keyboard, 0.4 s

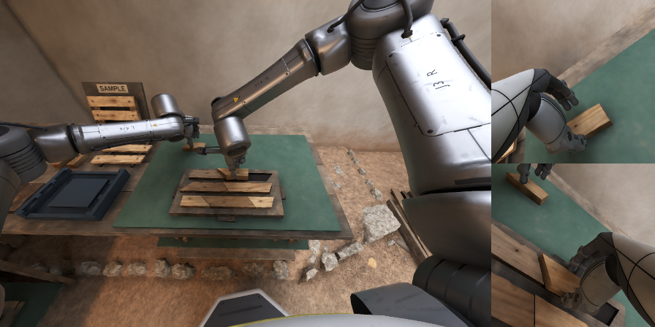R -41 458 411, 1 99 -11, 4 11 99, 34, tips 14 24 134, 25 74 135, 7 75 135, -11 46 60. L -232 458 598, 0 100 0, -2 0 -100, 51, tips 13 -17 134, 25 -84 135, 7 -84 136, -11 -43 71. Base. Head -9 45. Camera 523, 0 71 70, 100 0 0

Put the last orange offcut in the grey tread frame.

R> a9 f4 w2 i2 l1 x15 L> d1 f22 s1 x12 thumb 1 -6 0 index 0 6 0 middle 0 9 0
